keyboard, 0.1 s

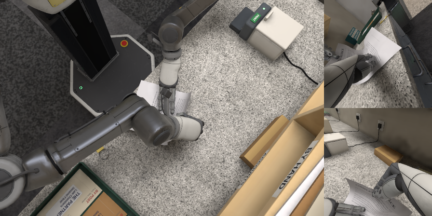R 72 832 163, -4 91 40, 94 18 -30, 0, tips 17 40 136, 18 54 135, 7 48 68, -12 47 60. L 35 965 311, 27 96 -9, 28 1 96, 39, tips 31 -105 100, 29 -156 104, 5 -166 110, -19 -156 106. Camera 953, -1 97 23, 100 1 0

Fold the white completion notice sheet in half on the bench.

R> a4 r2 w3 k1 e1 l3 L> d3 w1 e1 index 0 0 1
